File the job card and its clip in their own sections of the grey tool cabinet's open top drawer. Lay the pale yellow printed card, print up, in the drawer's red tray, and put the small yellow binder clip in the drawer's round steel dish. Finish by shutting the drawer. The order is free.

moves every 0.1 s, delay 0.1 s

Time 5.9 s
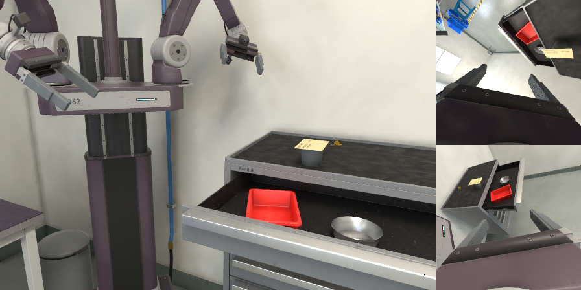C514 R425520439579561495484512402110e372425476 L522502515502544410595527515110e486425551

hold
R500503500 L499502500
R500510500e500509499 L499509499e501509500
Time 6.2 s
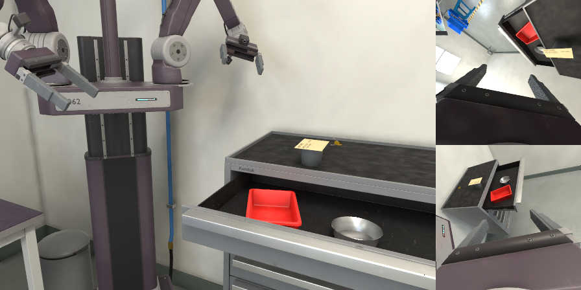C514 R425520439579561494484512402110e372425476 L522502515502544410595527515110e486425551

R499517500e500518500 L499518499e500518500
R499522499e500522500 L500522499e500522500
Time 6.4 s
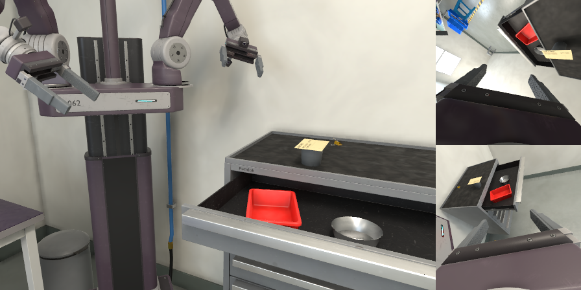C514 R425524439579561495484512402110e372427475 L521505515502544410595527515110e486427551

R499523499e500522498 L500522500e501522501
R500520500e500520501 L499519500e499520500
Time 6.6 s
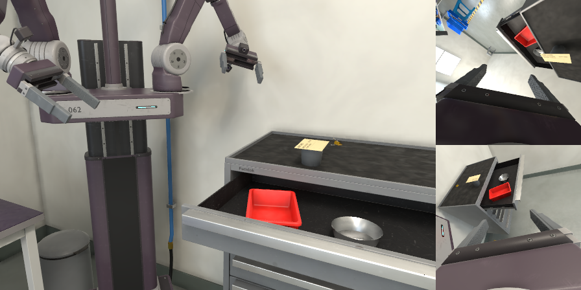C514 R425529439579561495484512402110e372431475 L522510514502544410595527515110e486432551

R500512500e500515505 L499512500e497515498
hold
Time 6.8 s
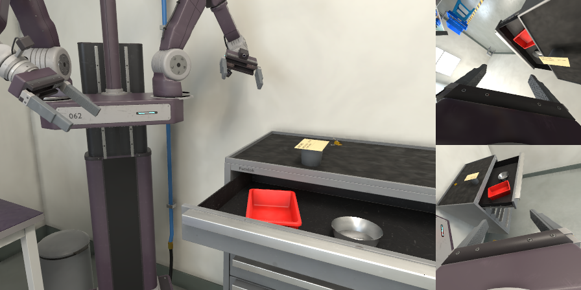C514 R425533439579561495484512402110e372436475 L521514515502544410595527515110e486436551

hold
hold
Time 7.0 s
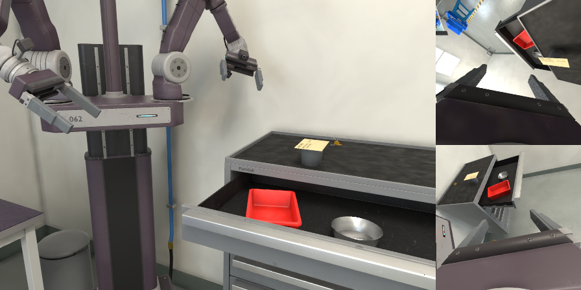C514 R425533439579561494484512402110e372438476 L522515515502544410595527515110e485438551

hold
hold
L509505502503504499482
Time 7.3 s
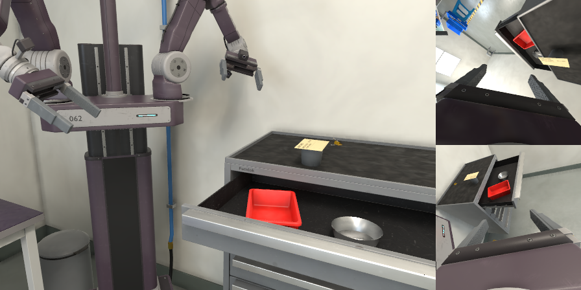C514 R425533439579561494484512402110e372437476 L521515515502544410595527515110e486438551

L518510505506509498500
L527514506508512497500
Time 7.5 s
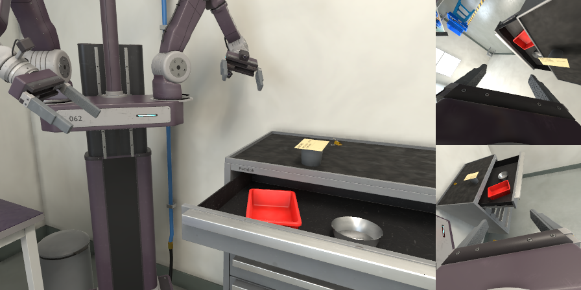C514 R425533439579561495484512402110e372437476 L523515515500545411596526513110e487438551

L532517505510513497500
L536518501510514496500
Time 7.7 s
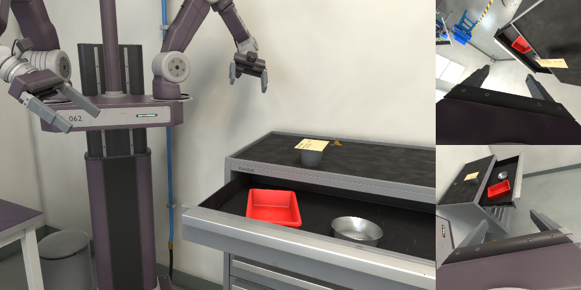C514 R425533439579561495484512402110e372438476 L528518517492550414597524506092e493441552

R499500499 L537518497510514494500
L537519492510513493500
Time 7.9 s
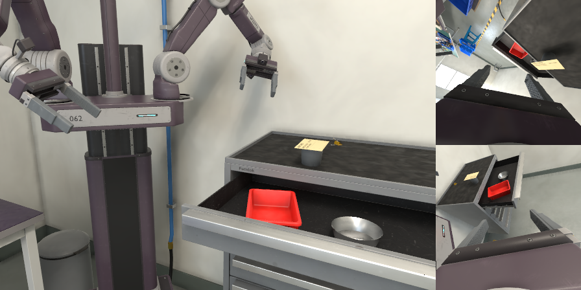C514 R425533439579561494484512402110e372438476 L536522517484557419598522496092e500445551

L538520488510512493500
L538520484510512492500
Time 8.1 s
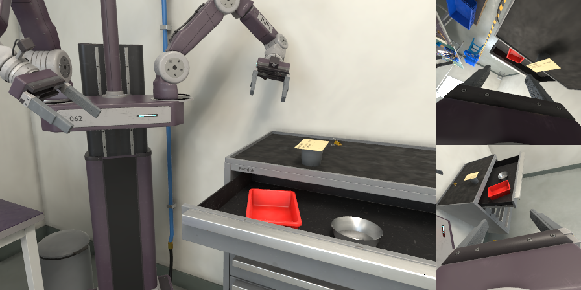C514 R425533439579561494484512402110e372438476 L544527516479563426598518487092e507450549

L538520479510512491500
L537519474510512491500
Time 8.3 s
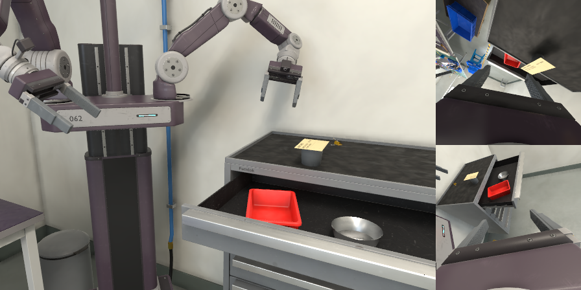C514 R425533439579561494484512402110e372438476 L550530514475568431597516481092e514455546

L536519470509511490500
L533518466508510489500
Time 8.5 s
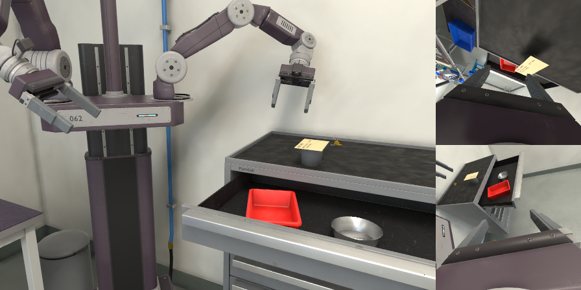C514 R425533439579561494484512402110e372438476 L560535507473576441595511471092e520461541

L528517465507510490500
L522513469505508491500
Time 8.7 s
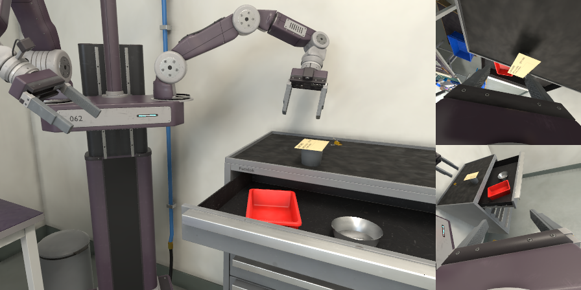C514 R425533439579561494484512402110e372438476 L568540500474581448593507463092e524467535

L515509475504505492500
L508504486502502495500
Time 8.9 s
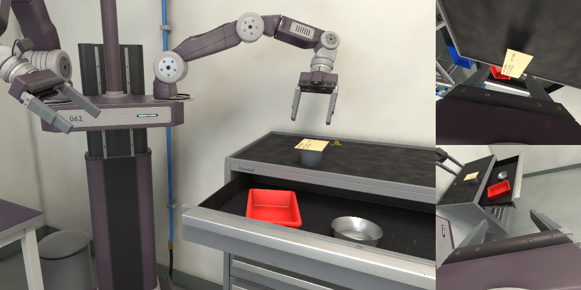C514 R425533439579561494484512402110e372438476 L573543493475585453590503457092e527473530

hold
hold
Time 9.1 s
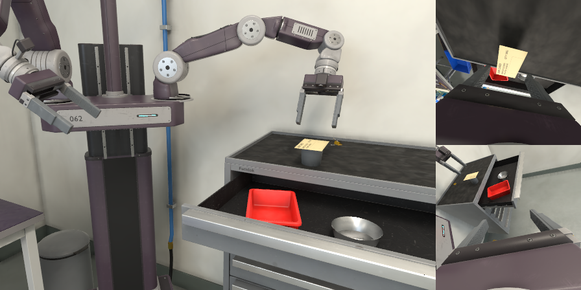C514 R425533439579561495484512402110e372438476 L575544490477587456589501455092e528475527

hold
L499499500
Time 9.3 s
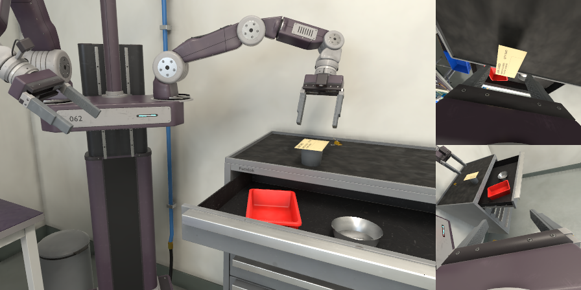C514 R425533439579561495484512402110e372438476 L575544490477587456589500455092e528475527

hold
L497504497
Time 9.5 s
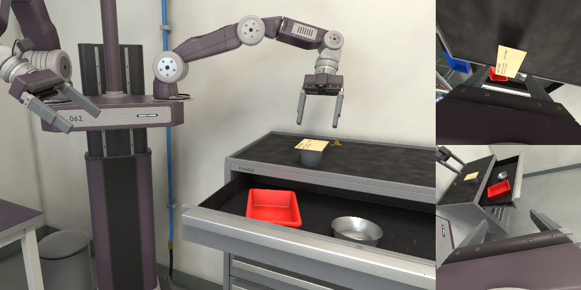C514 R425533439579561495484512402110e372438476 L575544490478587455590500456092e528475527

L494513493500501500500
L493519490
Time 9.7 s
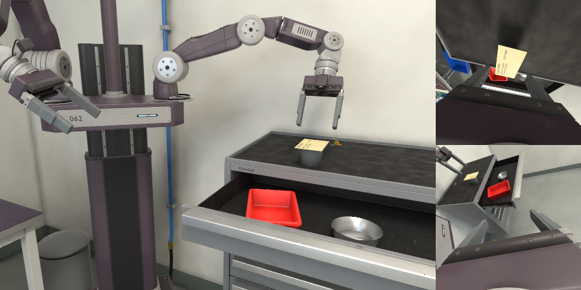C514 R425533439579561495484512402110e372438476 L574546489478587455590500455092e527475527

L493520489
L493519490
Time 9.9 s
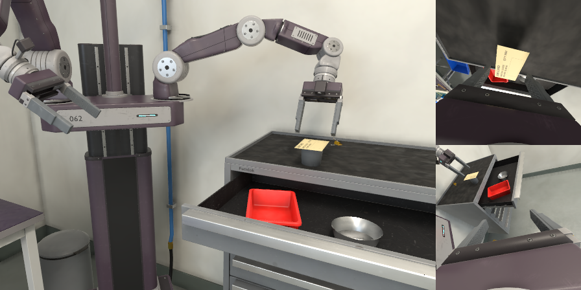C514 R425533439579561495484512402110e372438476 L573549487477587456589500455092e528475525

L494517491
L495512494
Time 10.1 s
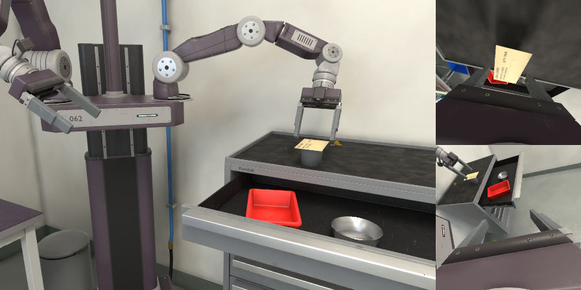C514 R425533439579561495484512402110e372438476 L572555484477587456589500455092e528476524

L497505497
hold
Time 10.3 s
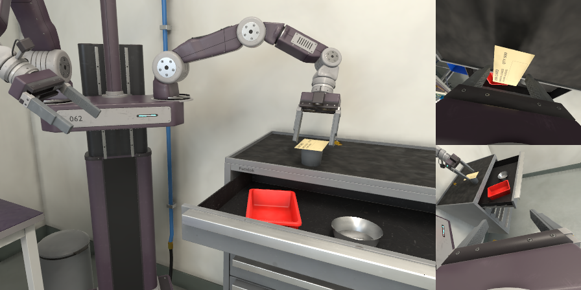C514 R425533439579561495484512402110e372438476 L571557483477587456589500455092e528476523

hold
L499499501500500500497
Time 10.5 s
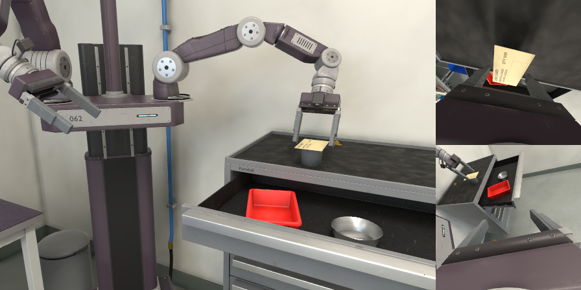C514 R425533439579561495484512402110e372438476 L571557483477587456589500455092e528476523

hold
L499499501500500500497
